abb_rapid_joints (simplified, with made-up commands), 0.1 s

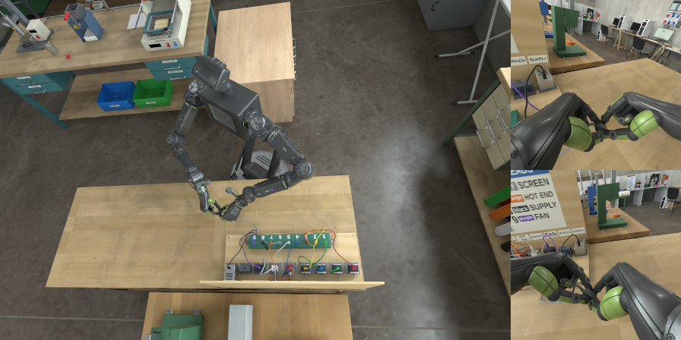R joints 61 1 -76 79 43 -46 78, 484 231 107, -21 63 -75, 96 28 -3, 0, tips 15 36 124, 16 57 126, 7 45 63, -10 43 56, -22 42 51. L joints 62 79 -84 117 46 -25 98, 479 251 117, 18 -69 -70, -94 -32 7, 2, tips 15 -33 124, 16 -58 125, 6 -43 73, -10 -40 66, -22 -39 60. Torso joints 468. Base. Camera 584 828 1492, -26 -38 -89, -61 78 -15
T_ROB_R: MoveAbsJ [61.4,1.4,-76.4,79.2,43.5,-45.9,77.5], v10, fine, tool0;
T_ROB_R: g_MoveTo 0.0;
T_ROB_R: Set_thumb [15.0,36.3,123.9];
T_ROB_R: Set_index [15.8,57.1,125.9];
T_ROB_R: Set_middle [6.5,44.9,62.8];
T_ROB_R: Set_ring [-9.7,43.2,55.7];
T_ROB_R: Set_little [-21.8,41.8,50.7];
T_ROB_L: MoveAbsJ [62.1,78.6,-83.9,117.4,46.3,-24.5,97.8], v10, fine, tool0;
T_ROB_L: g_MoveTo 2.2;
T_ROB_L: Set_thumb [15.1,-33.2,124.4];
T_ROB_L: Set_index [16.3,-57.5,125.4];
T_ROB_L: Set_middle [5.9,-43.4,73.4];
T_ROB_L: Set_ring [-9.7,-40.3,65.8];
T_ROB_L: Set_little [-21.5,-38.9,59.7];
Set_torso [468.1];
Set_base [0.0,0.0,0.0];

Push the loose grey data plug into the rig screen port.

T_ROB_R: MoveAbsJ [61.4,1.3,-76.5,79.2,43.4,-45.9,77.5], v20, fine, tool0;
T_ROB_R: Set_thumb [18.3,57.4,115.6];
T_ROB_R: Set_index [20.4,34.6,116.4];
T_ROB_R: Set_ring [-9.8,43.5,55.6];
T_ROB_R: Set_little [-21.2,41.0,51.3];
T_ROB_L: MoveAbsJ [62.0,78.4,-83.8,117.5,45.8,-24.7,98.1], v20, fine, tool0;
T_ROB_L: g_MoveTo 0.0;
T_ROB_L: Set_thumb [16.1,-43.2,121.9];
T_ROB_L: Set_index [17.7,-47.8,122.5];
T_ROB_L: Set_middle [5.9,-43.4,71.0];
T_ROB_L: Set_ring [-9.7,-40.3,63.3];
T_ROB_L: Set_little [-20.5,-39.3,57.3];
Set_base [-0.1,0.1,0.0];
